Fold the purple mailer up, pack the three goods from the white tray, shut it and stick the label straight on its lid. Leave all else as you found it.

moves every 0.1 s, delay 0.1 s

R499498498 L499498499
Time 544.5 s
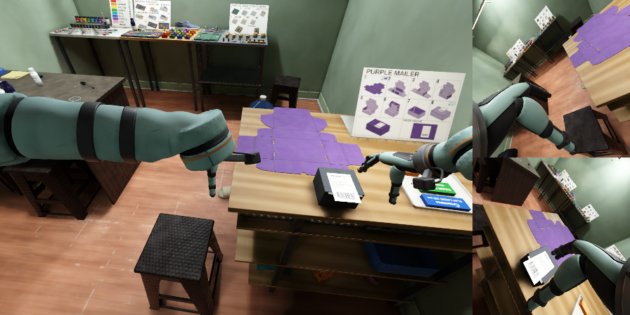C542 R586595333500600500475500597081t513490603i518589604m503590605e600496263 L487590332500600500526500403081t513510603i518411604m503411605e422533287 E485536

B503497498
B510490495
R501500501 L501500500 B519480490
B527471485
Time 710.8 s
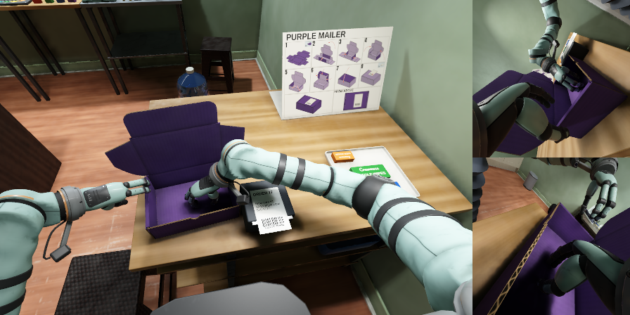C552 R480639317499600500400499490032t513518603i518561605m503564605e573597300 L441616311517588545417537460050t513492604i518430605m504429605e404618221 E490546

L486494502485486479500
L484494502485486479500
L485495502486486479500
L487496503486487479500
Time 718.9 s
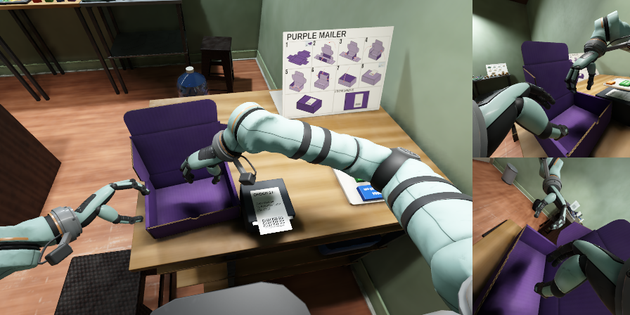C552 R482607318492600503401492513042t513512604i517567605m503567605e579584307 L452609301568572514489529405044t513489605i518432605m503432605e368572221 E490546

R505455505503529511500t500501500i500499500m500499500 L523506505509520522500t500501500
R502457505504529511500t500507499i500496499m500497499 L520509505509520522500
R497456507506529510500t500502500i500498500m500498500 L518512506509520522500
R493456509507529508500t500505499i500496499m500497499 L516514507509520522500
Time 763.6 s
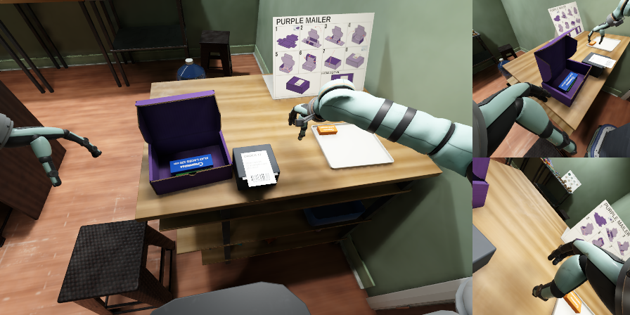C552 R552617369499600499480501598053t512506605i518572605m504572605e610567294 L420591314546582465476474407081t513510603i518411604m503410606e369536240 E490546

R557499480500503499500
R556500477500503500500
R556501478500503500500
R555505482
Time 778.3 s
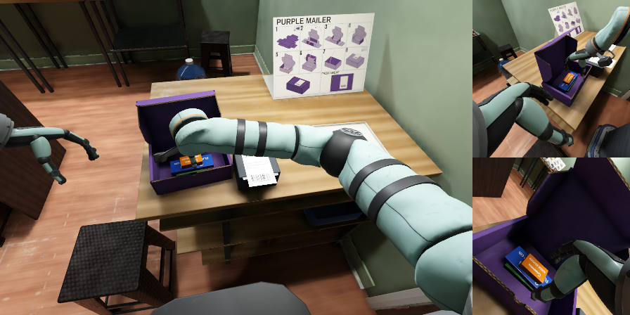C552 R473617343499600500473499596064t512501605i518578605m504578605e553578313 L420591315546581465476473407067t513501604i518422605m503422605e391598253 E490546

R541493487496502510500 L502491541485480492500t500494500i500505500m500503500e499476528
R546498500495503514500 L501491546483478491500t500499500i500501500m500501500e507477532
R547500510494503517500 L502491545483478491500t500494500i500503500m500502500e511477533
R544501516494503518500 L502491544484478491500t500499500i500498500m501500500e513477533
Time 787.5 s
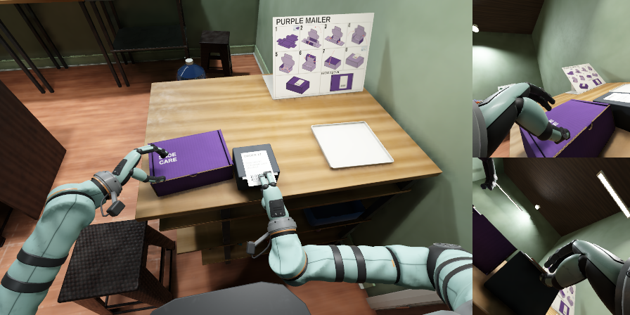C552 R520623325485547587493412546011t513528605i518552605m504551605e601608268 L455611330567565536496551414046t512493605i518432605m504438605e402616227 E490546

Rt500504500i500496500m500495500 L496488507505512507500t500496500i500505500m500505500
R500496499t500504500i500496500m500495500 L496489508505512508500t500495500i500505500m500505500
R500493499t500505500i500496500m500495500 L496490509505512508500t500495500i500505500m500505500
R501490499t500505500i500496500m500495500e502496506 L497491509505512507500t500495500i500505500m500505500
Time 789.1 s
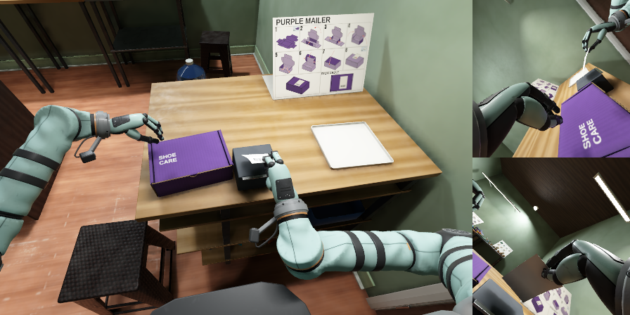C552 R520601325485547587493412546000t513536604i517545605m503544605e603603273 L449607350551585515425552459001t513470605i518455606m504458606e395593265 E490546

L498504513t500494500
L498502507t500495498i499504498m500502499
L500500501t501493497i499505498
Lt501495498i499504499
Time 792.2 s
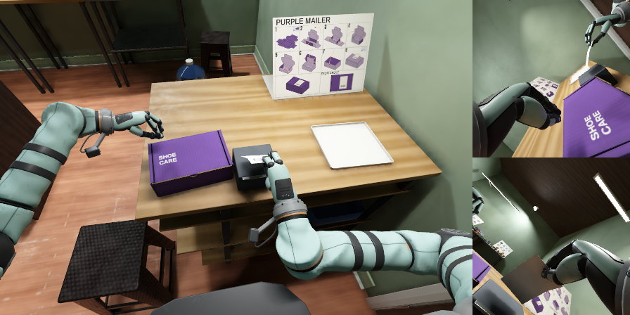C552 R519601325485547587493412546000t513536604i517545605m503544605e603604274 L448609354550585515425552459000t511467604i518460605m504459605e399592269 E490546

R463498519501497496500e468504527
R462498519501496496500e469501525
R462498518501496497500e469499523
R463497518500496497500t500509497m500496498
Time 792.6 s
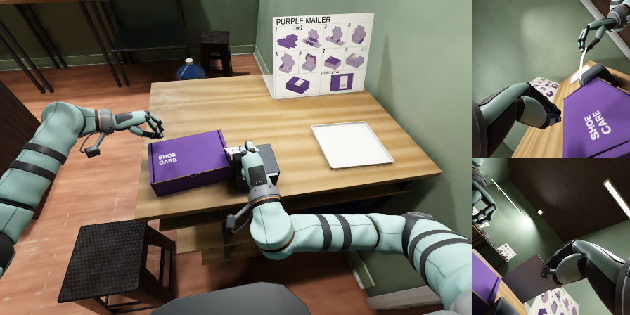C552 R504600333484546587486412544000t513536604i517545605m503544605e590605284 L448609354550585515425552459000t512467604i518460605m504459605e399592269 E490546

R463498516500496497500
R462499515501496497500
R462500512e466496515
R463501509e465497512
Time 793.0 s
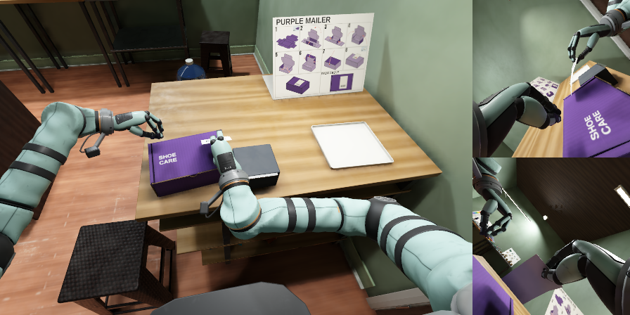C552 R487601341482546587479412542000t513536604i517545605m503544605e575605292 L448609354550585515425552459000t512467604i518460605m504459605e399592269 E490546

R468501505
R475501502
R487500500
hold
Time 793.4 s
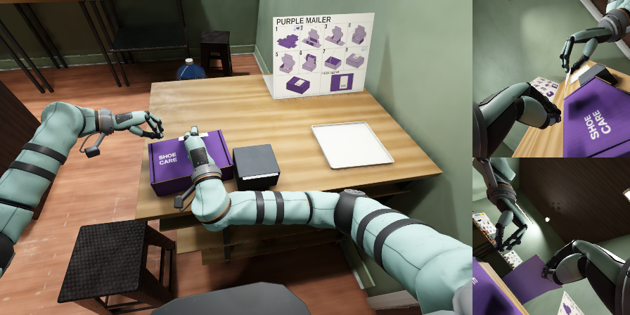C552 R473602344481546587479412542000t513536604i517545605m503544605e562605295 L448609354550585515425552459000t512467604i518460605m504459605e399592268 E490546

hold
hold
hold
Li501499500
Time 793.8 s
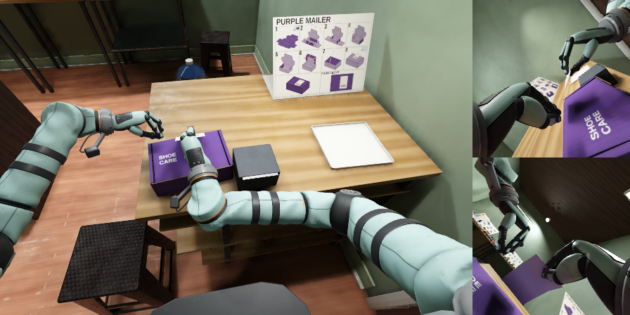C552 R472602344481546587478412542000t513536604i517545605m503544605e561605295 L448609354550585515425552459000t512467604i518460605m504459605e399592269 E490546

R500499500500498500500
R501501500500496500500
R501503500500497500500 Li500499500
R501505500
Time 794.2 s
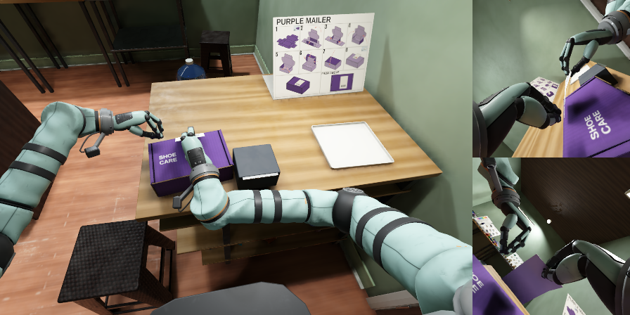C552 R472603344478546586477412542000t513536604i517545605m503544605e562604295 L448609354550585515425552459000t512467604i519460605m504459605e399592269 E490546

R501506499500499501500
R502506497
R502507495500500500500
R502509493
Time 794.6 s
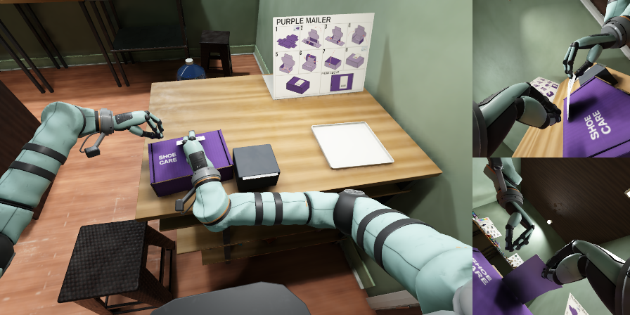C552 R472606344477546586477412541000t513536604i517545605m503544605e563604295 L448609354550585515425552459000t512467604i518460605m504459605e399592269 E490546

R503510492e501502497 L505500500
R504511492 L513502503
R503511493 L519504505
R503511493 L521505505
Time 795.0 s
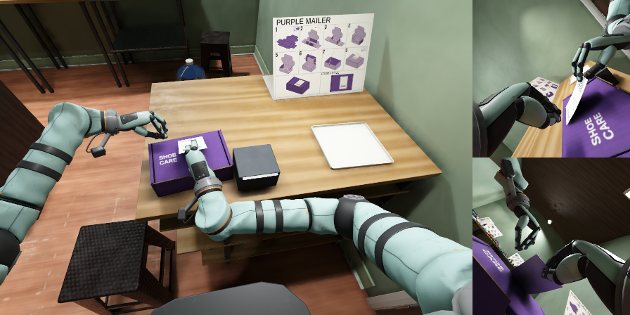C552 R473611341477546586477412541000t513536604i517545605m503544605e564606293 L452610355551585515425552459000t512467604i518460605m504459605e401593270 E490546

R503511494 L520505504
R502512494 L520504504501500500500
R501509495 L519504504
L519505505
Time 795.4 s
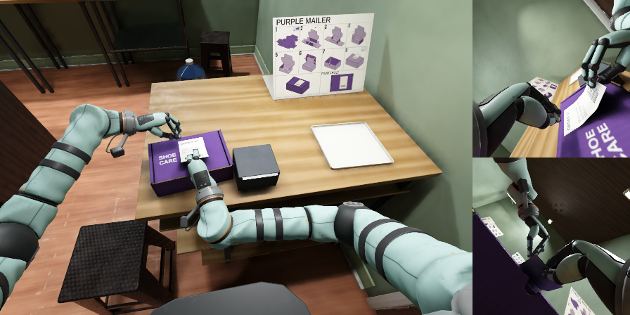C552 R474617338477546586477412541000t513536604i517545605m503544605e564609290 L461613358551585516425552459000t512467604i518460605m504459605e406594272 E490546

R501499499 L516503503t500497498
L507501501
L502498499
hold
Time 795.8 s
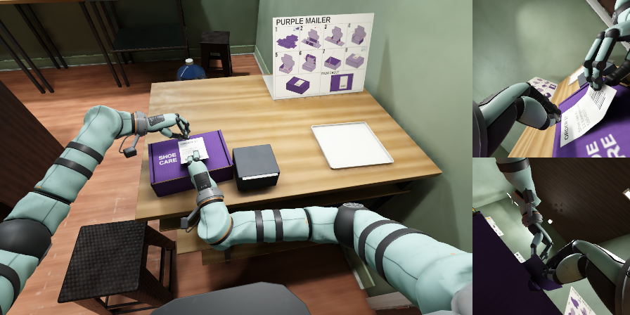C552 R474618338477546586477412541000t513536604i517545605m503544605e564609289 L465615359551585516425552459000t511467604i518460605m504459605e410595274 E490546

hold
hold
hold
L501498499
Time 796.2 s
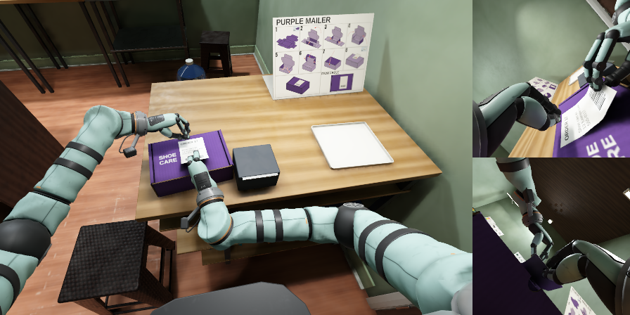C552 R474618338477546586477412541000t513536604i517545605m503544605e564609289 L465615359551585516425552459000t511467603i518460605m504459605e410595274 E490546

hold
hold
L505505501
L507512502
L506511502
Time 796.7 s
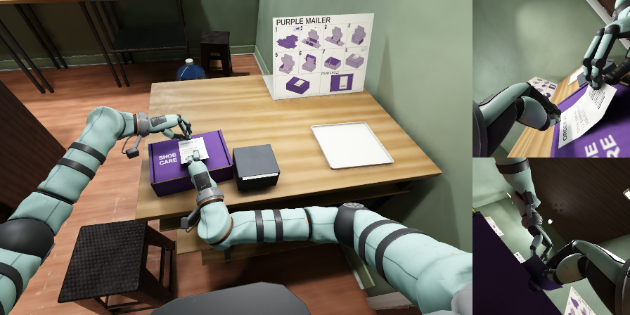C552 R474618338477546586477412541000t513536604i517545605m503544605e564609289 L467617360551585516425552459000t511467603i518460605m504459605e411595275 E490546

Rt500507498i500495498m501498499 L505508502
Rt500502499i500498499m500499499 L503505500
Rt500499500i500501500m500501500 L502503497
Rt500499500i500501500 L503503492t501493498i500501499m500502499
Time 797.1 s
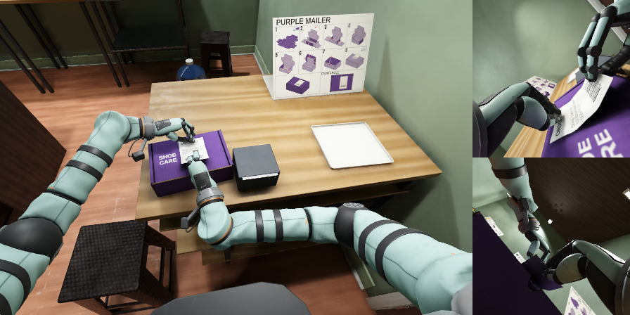C552 R474618338477546586477412541000t513535604i517545605m503544605e564609289 L468620361551585516425552459000t511466603i518460605m504459605e414596275 E490546

Rt500498500i500502500m500502500 L505503487t502491497i500503498m500503498
Rt500497500i500503500m500503500 L506503483
Ri500502500 L505503483t502496499m500505499
Rt500492500i500506500m500507500 L503503489i499502499
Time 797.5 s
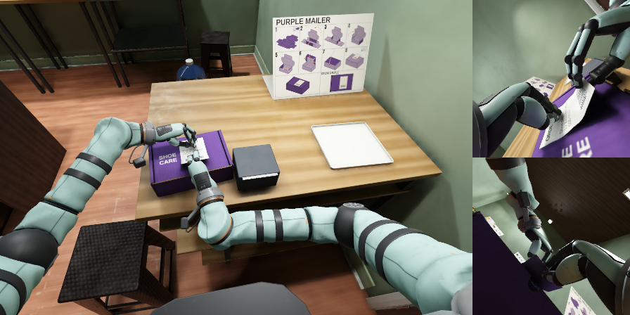C552 R474618338477546586477412541001t513533604i517547605m503546605e564609290 L470621355551585516425552459000t511463602i519461604m503458605e411599272 E490546

Rt500491500 L502503495t502496500
Rt500491500 Li499502499
Rt499493500i501502501
hold
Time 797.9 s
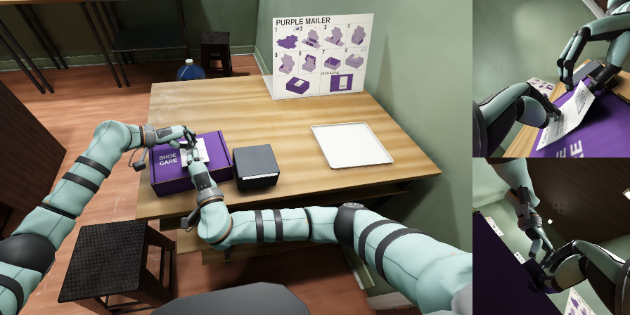C552 R474618339477546586477412541016t513524604i517552605m503552605e564609290 L470621354551585517425553459000t510463603i518461604m502459606e410600270 E490546

R501498499
R502498497t499500500 Lt503495499i499503499
R503498494
R504497490t499502500
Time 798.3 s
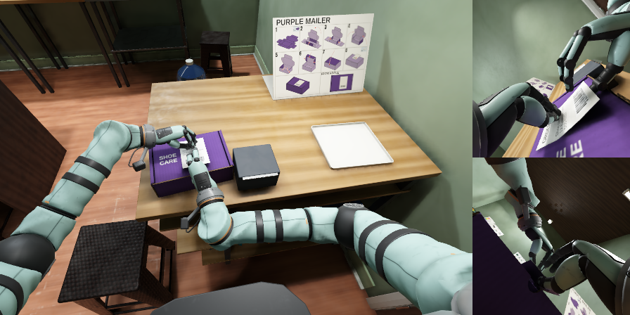C552 R474618338477546586477412541019t513522605i518553606m503553605e564609290 L470621354551584516425553459000t510463603i518461605m502459606e410600270 E490546

R504497486t499502500e504502498
R505497482t499503500
R506496481t500503499
R504496488
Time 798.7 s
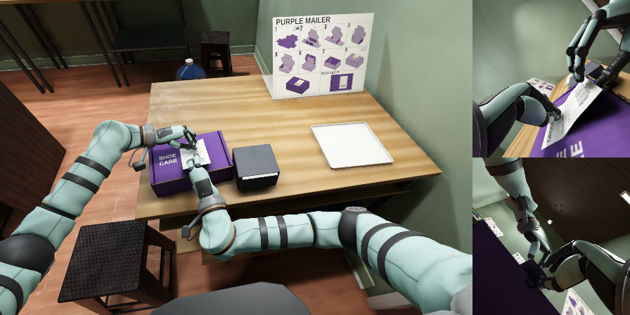C552 R476617332477546586477412541016t512524605i518553606m503553605e566610288 L470621354551585516425553459000t511463604i518459605m502459606e410600270 E490546

Rt501501500
hold
hold
hold
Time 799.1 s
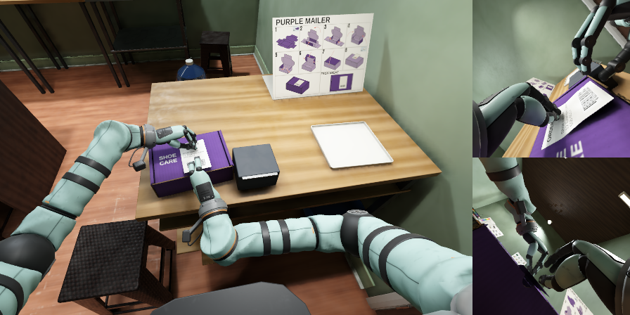C552 R476616331477546586477412541015t513525604i518553606m503553605e566611287 L470621354551584516425553459000t511463604i518459605m502459606e410600270 E490546

hold
R513491501492500501500t500495500i500506500m501506501
R526484503484499502500t500489500i500511500m501512501e528493502
R528485508479498503500t500485500i500515500m500515500e529490504
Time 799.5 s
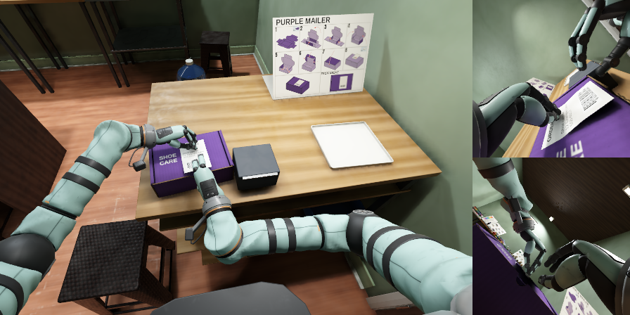C552 R480614331476553581478416549019t513523605i518555606m503555605e569611287 L470621354551584516425553459000t511462604i518459605m502459606e410600270 E490546

R523489513476499503500e523489505
R519494516474499503500e518488507
R517498519474498503500e517485509
R517499521474498503500e516482512
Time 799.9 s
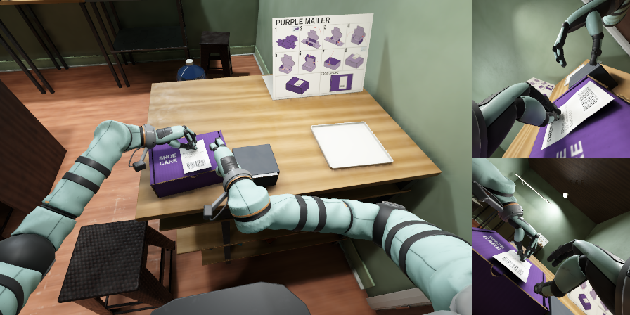C552 R490612336471578556480438576045t513511605i518568606m503568605e580606289 L470621354551585516425553459000t511463604i518459605m502459606e410600270 E490546

R517499521473498504500e515479514
R516501521473498504500e514476515
R514503521474498503500e511474516
R509507521474499503500
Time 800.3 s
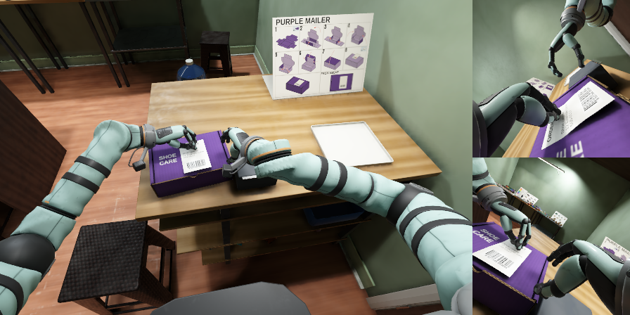C552 R497613345465592520479472594046t513510605i518569606m503568605e587597295 L470621354551585516425553459000t511463604i518459605m502459606e410600270 E490546

R504512519475499503500
R498516515482499502500
R494517511490499501500
R495514506
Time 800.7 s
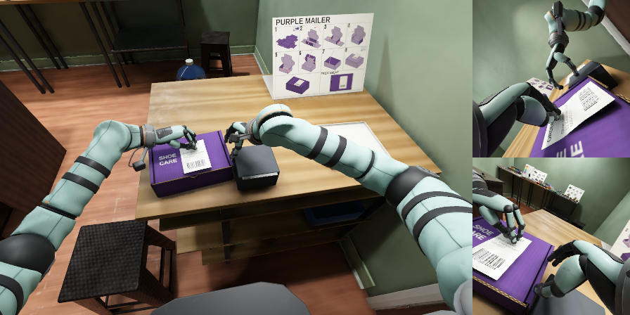C552 R497619351462592490478502598046t513510605i518569606m503568605e586590301 L470621354551585516425553459000t511463604i518459605m502459606e410600270 E490546

R499509501499500500500
R501506499 L501502495
R500507499 L503501490
Rt499501500i498501500 L506501481
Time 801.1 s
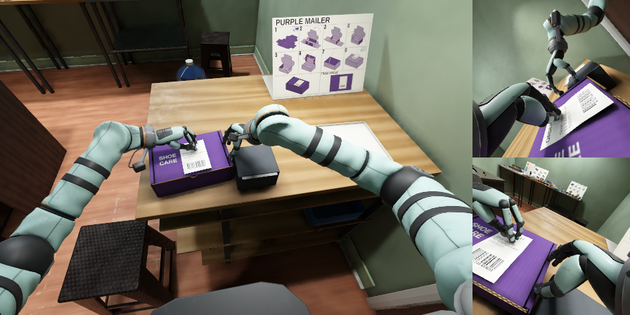C552 R497621353461591488478504597046t514509605i519568605m503568605e585590301 L470621353551585517425552459000t510463604i518460605m502459606e410601270 E490546

Ri498501500 L508502473
L511502470
Rt498502500i498501500 L513502474i499505498
L516501490
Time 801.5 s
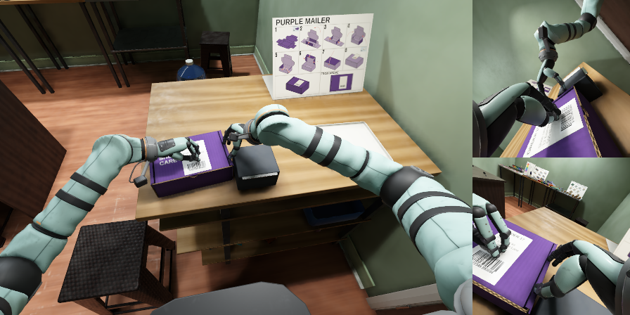C552 R497621353461591487477504597047t513509604i519568605m503568605e585590301 L474621342550585517425552459000t510463604i518460605m502459606e406605263 E490546

Ri498501500 L517501508
Ri498501500 L508500521m501504498
L497500528
Ri498501500 L492500531
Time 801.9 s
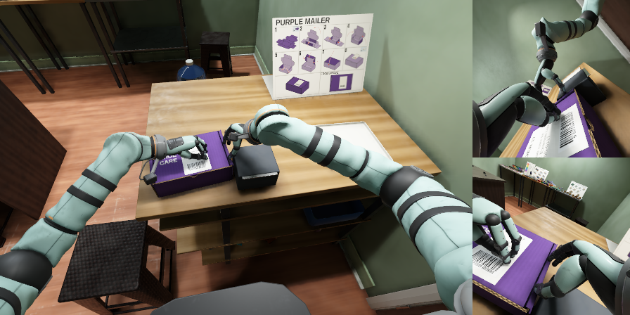C552 R496621353461591487477504597046t513510604i518569605m503568605e584590302 L479621347551585516425552459000t511463604i518459605m503460606e409604266 E490546

L490500530
Rt498502500 L488500529
Ri497501500 L486500526
L479500513
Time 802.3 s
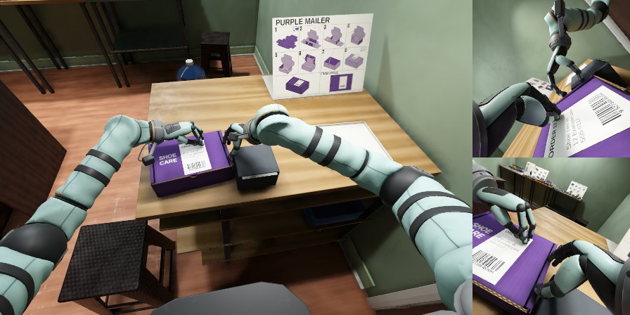C552 R496621353461591487477504597046t513510604i518569605m503568605e584590302 L474621360551585516425553459000t511463604i518459605m503460606e415599275 E490546

L473500499
L477501487
Rt499503500 L486501479
R501507499i498501501 L496501473
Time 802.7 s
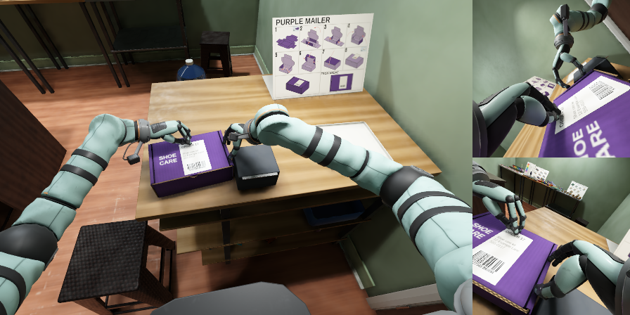C552 R496621353461591487477504597047t512509604i517568605m503568605e585590301 L465621358551585516425552459000t511462604i518459605m503459606e411598274 E490546

L505502470
L509502470
L510502471
Rt500503500 L510502473
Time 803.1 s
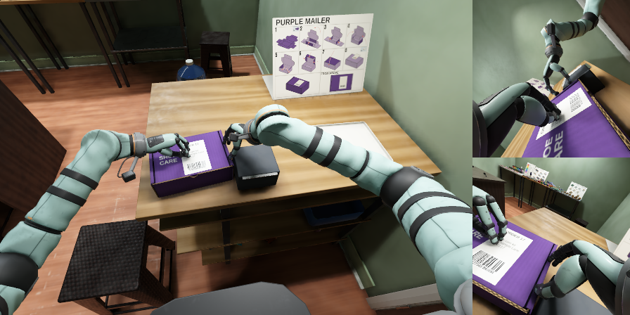C552 R496621353461591488477503597046t512510604i517568606m503568605e585591301 L467621345550585517425552459000t511463604i518459605m503459606e405603264 E490546

Ri499502500 L508501476
L505496484
L503492492
Rt500504500 L502494497t502498500i500502500m501500499
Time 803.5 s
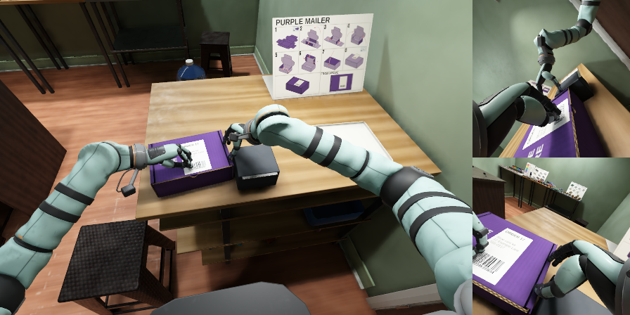C552 R496621353461591488477503597046t512510604i518568606m503568605e585591301 L469620337550585516425552459000t511463604i518459605m503460606e401606257 E490546

L501497499t502498499
hold
Lt502496499i499503499m500502498
Lt503493498i499505498m500503498
Lt503492498
L500500501t502499499i500501499m500501499
